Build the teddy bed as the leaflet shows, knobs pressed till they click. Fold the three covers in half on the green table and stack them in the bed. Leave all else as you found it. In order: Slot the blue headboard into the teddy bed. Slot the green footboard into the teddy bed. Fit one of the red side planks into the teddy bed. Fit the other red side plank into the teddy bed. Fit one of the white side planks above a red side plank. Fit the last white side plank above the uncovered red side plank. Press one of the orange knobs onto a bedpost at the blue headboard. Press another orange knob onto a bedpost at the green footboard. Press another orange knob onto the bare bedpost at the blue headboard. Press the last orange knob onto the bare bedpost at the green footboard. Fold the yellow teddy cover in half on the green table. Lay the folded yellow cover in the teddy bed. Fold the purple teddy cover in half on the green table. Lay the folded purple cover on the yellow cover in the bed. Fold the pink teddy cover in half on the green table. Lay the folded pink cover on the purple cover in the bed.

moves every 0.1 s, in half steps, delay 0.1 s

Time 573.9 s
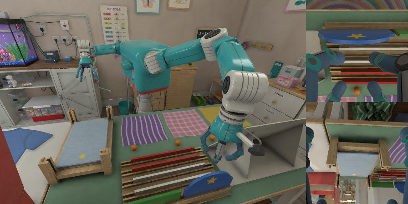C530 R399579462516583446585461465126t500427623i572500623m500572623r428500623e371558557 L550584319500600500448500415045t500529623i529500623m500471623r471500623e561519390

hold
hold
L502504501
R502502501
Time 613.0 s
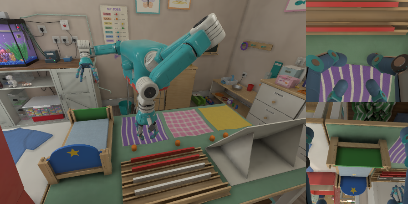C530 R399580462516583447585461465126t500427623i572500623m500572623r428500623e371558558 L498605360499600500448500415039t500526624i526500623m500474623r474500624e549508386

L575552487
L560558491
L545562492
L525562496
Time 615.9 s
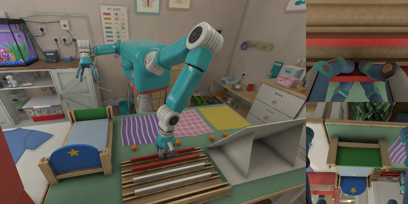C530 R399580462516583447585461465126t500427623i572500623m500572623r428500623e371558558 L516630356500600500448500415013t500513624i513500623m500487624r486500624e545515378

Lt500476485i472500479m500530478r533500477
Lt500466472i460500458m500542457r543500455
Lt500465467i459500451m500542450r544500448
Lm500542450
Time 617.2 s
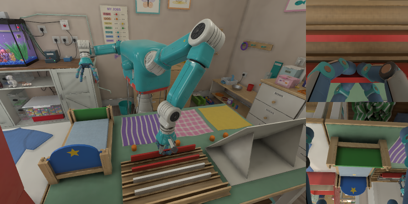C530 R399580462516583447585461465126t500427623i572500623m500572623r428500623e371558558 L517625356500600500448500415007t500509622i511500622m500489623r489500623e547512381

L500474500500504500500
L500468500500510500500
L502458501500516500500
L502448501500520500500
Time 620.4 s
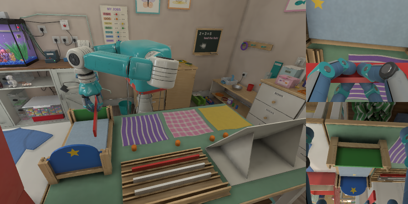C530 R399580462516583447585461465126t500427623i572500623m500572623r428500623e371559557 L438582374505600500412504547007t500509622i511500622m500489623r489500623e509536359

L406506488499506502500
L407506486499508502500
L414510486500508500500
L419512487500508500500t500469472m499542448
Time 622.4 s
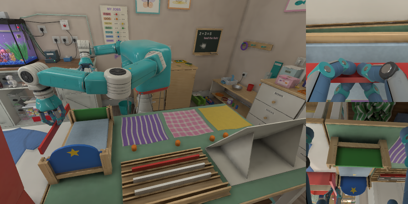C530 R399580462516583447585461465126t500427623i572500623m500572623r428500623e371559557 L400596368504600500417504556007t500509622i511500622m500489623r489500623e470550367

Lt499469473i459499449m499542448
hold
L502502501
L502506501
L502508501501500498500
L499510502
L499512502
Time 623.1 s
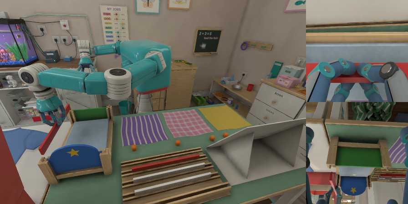C530 R399580462516583447585461465126t500427623i572500623m500572623r428500623e371559557 L400597368505600500417504556007t500509622i511500622m500489622r489500623e470550367

L500514503
L500512503501498498500
L500510503
L500508503
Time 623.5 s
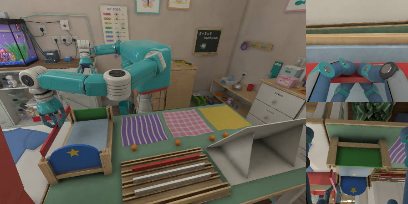C530 R399580462516583447585461465126t500427623i572500623m500572623r428500623e371559557 L400600368506600501417505555007t500509622i511500622m500489622r489500623e469552368

L502506501
hold
hold
L502502501
L502504501
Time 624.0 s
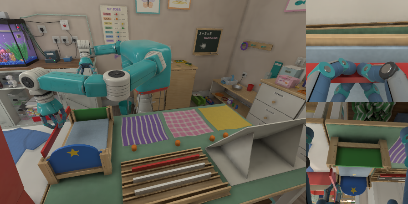C530 R399580462516583447585461465126t500427623i572500623m500572623r428500623e371559557 L400601368506600501417505555007t500509622i511500622m500489622r489500623e469552368

L503508502
L503510502t499470474i459499448m499542447r543499448
L502512501
L502512501
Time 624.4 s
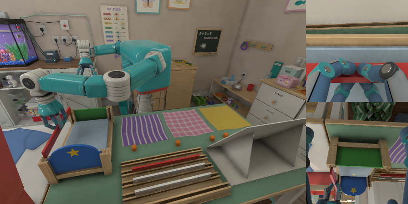C530 R399580462516583447585461465126t500427623i572500623m500572623r428500623e371559557 L400602369506600501417505555007t500509622i511500622m500489622r489500623e469553368

L502512501
L503510500
L503510500
L502510501
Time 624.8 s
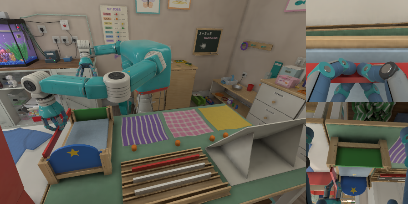C530 R399580462516583447585461465126t500427623i572500623m500572623r428500623e371559557 L400605369506600501417505555007t500509622i511500622m500489622r489500623e469554368

L502512501
L502510501
L502510501
L502510501
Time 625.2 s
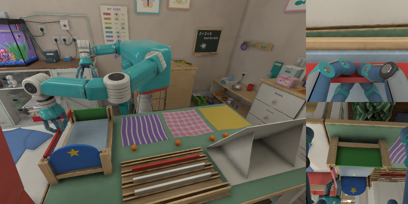C530 R399580462516583447585461465126t500427623i572500623m500572623r428500623e371559557 L400607369506600501417505555007t500509622i511500622m500489622r489500623e469555368

L502512501
L502512501
L502510501
L502510501
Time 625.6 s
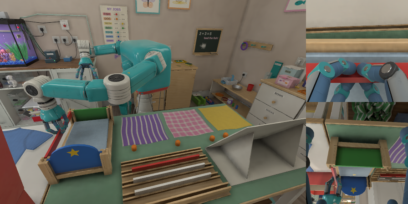C530 R399580462516583447585461465126t500427623i572500623m500572623r428500623e371559557 L400609369506600501417505555007t500509622i511500622m500489622r489500623e469556368

L502510501
L502510501
L503510500
L503512500
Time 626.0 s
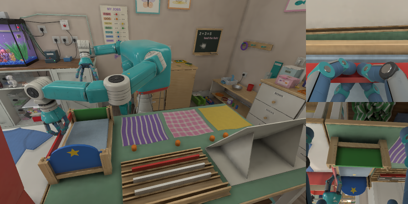C530 R399580462516583447585461465126t500427623i572500623m500572623r428500623e371559557 L400611369506600501417505555007t500509622i511500622m500489622r489500623e469557368

L502512501t499470475i459499447m499542447r543499448
L502512501
L502510501
L503510500
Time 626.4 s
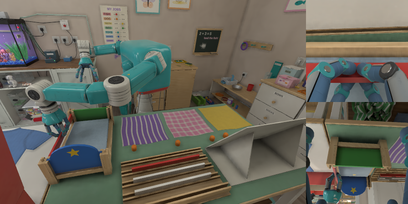C530 R399580462516583447585461465126t500427623i572500623m500572623r428500623e371559557 L400613369506600501417505555007t500509622i511500622m500489622r489500623e469558368

L503512500
L502512501
L502512501
L502510501
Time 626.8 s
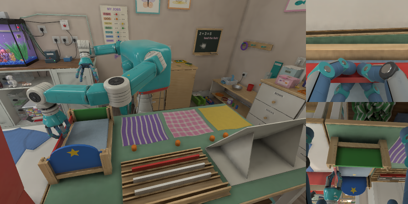C530 R399580462516583447585461465126t500427623i572500623m500572623r428500623e371559557 L400616369506600501417505555007t500509622i511500622m500489622r489500623e469559369

L502510501t499470475i459499447m499542446r543499448
L502512501t499470475i459499447m499542446r543499448
L502512501t499470475i459499447m499542446r543499448
L502512501t499470475i459499447m499542446r543499448
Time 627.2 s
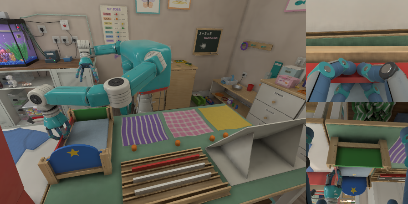C530 R399580462516583447585461465126t500427623i572500623m500572623r428500623e371559557 L400618369506600501417505555007t500509622i511500622m500489622r489500623e469560369

L502512501t499470476i459499447m499542447r543499448
L502512501t499470476i459499447m499542447r543499448
L502512501t499470475i459499447m499542446r543499448
L503512500t499470475i459499447m499542446r543499448
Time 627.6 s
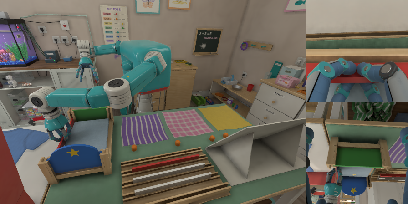C530 R399580462516583447585461465126t500427623i572500623m500572623r428500623e371559557 L400620369506600501417505555007t500509622i511500622m500489622r489500623e468561369

L503510500t499470475i459499447m499542446r543499448
L503510500t499470475i459499447m499542446r543499448
L500502500t499470475i459499447m499542446r543499448
Lt499470476i459499447m499542446r543499448
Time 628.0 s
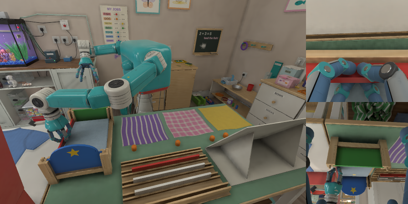C530 R399580462516583446585461465126t500427623i572500623m500572623r428500623e371559557 L400621369506600501417504555007t500509622i511500622m500489622r489500623e468562369

Lt499470476i459499447m499542446r543499448
L503502500
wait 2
Lt499474480i461499456m499540456r541499458
Lt500488493i479499485m499522485r522499486
Lt500501500i501500500m500499500r499500500
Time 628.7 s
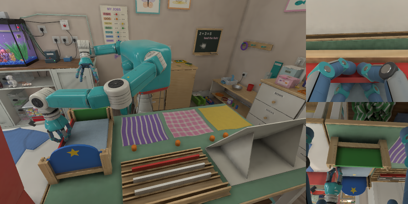C530 R399580462516583447585461465126t500427623i572500623m500572623r428500623e371559557 L400621369506600501417505555007t500509622i511500622m500489622r489500623e468562369

Lt500502500i502500500m500498500r498500500
Lt500503500i503500500m500497500r497500500
Lt500503500i504500500m500497500r497500500
Lt500511500i512500501m500490500r489500500
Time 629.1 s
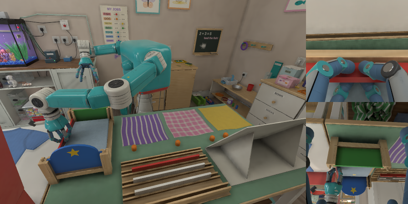C530 R399580462516583447585461465126t500427623i572500623m500572623r428500623e371559557 L400621369506600501417505555013t500513623i513500622m500486623r486500623e468562369

Lt500513500i515500501m500487500r486500500
Li509500501m500490500r485500500
Lt500504500m500495500r489500499
Lr493500500
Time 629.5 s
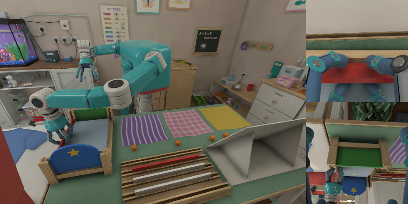C530 R399580462516583447585461465126t500427623i572500623m500572623r428500623e371559557 L400621369506600501417505555036t500525623i525500623m500476623r476500623e468562369

Li499500500r501500500
Lt500499500r504500501
Lr505500501
hold
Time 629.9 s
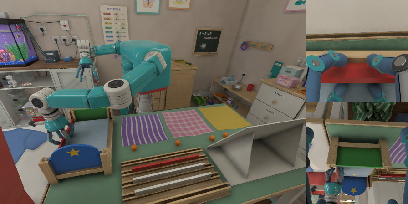C530 R399580462516583447585461465126t500427623i572500623m500572623r428500623e371559557 L400621369506600501417505555037t500525623i525500623m500475623r472500623e468562369

Lr503500500
hold
Lr502500500
L502500501r502500500
L502490501
L500476500
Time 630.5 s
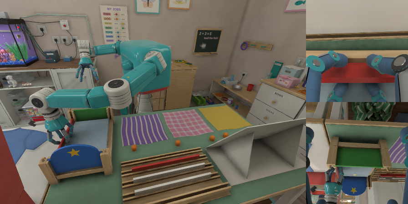C530 R399580462516583447585461465126t500427623i572500623m500572623r428500623e371559557 L400621369506600501417505555037t500525623i525500623m500475623r476500623e468562369

L502460501r499500500
L503450502500496500500
L515444503500486503500
L529446504500474503500
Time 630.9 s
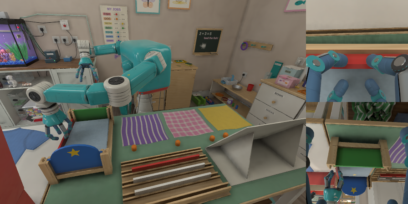C530 R399580462516583447585461465126t500427623i572500623m500572623r428500623e371559557 L400613369506600501416505554037t500525623i525500623m500475623r476500623e469558368

L550450506498470503500
L566454507498470503500
L580460508500468503500
L587466508500470503500
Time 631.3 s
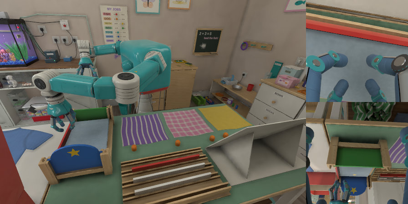C530 R399580462516583447585461465126t500427623i572500623m500572623r428500623e371559557 L409602370503600500406503535037t500525623i525500623m500475623r475500623e480552363

L589476509500470503500
L587482508500468503500
L584492506499470502500
L581498503499472502500
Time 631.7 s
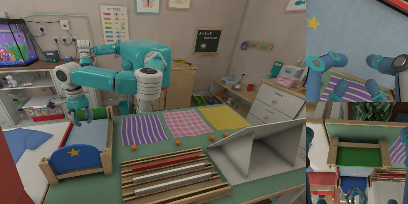C530 R399580462516583447585461465126t500427623i572500623m500572623r428500623e371559557 L428595371500600501401500512037t500525623i525500623m500475623r475500623e499546359

L580502498500472500500
L579504492501472498500
L582504487501472498500
L585506484500474500500
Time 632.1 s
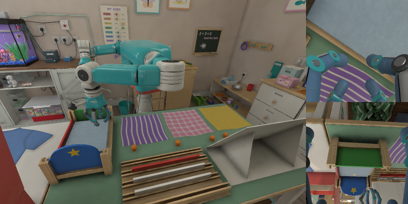C530 R399580462516583447585461465126t500427623i572500623m500572623r428500623e371559557 L446595371500600500400500491037t500525623i525500623m500475623r475500623e517538360

L586506482500474500500
L585506480502472501500
L582508477502472501500
L582508477500472500500
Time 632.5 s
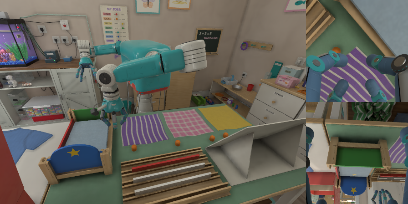C530 R399580462516583447585461465126t500427623i572500623m500572623r428500623e371559557 L464596367500600500404500470037t500525623i525500623m500475623r475500623e534523368

L579508478500474500500
L578510477500474500500e535456547
L580516473501474498500e530466544
L585520470501474498500e524470542
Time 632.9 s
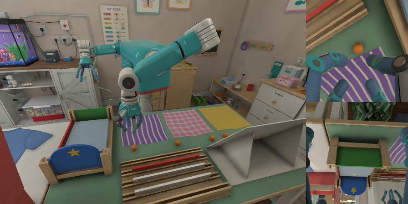C530 R399579462516583446585461465126t500427623i572500623m500572623r428500623e371558558 L482597362499600500413499451037t500525623i525500623m500475623r475500623e543511380

L586526468500474500500e517476534
L586532465500474500500e514482525
L584538464498474499500e508492513
L579544465498474499500
